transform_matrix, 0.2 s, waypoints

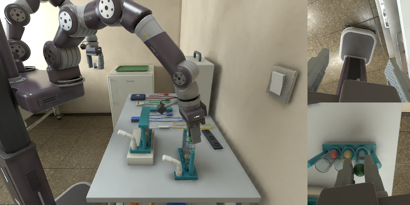R 141 -709 149, 15 -16 -98, -75 -66 -1, 21. L 410 47 268, 0 0 -100, 0 -100 0, 94. Base. Camera -334 -841 482, 78 48 -40, 52 -86 -1
right matrix: 0.647 -0.749 0.146 0.141 -0.732 -0.663 -0.155 -0.709 0.213 -0.006 -0.977 0.149; gripper: 0.021
left matrix: 1.000 0.000 -0.001 0.410 0.000 -1.000 0.001 0.047 -0.001 -0.001 -1.000 0.268; gripper: 0.094
base: 0.000 0.000 0.000

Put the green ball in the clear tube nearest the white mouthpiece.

right matrix: 0.645 -0.752 0.137 0.138 -0.735 -0.659 -0.156 -0.710 0.207 0.000 -0.978 0.143; gripper: 0.018
left matrix: 1.000 0.000 -0.003 0.411 0.000 -1.000 0.001 0.046 -0.003 -0.001 -1.000 0.268
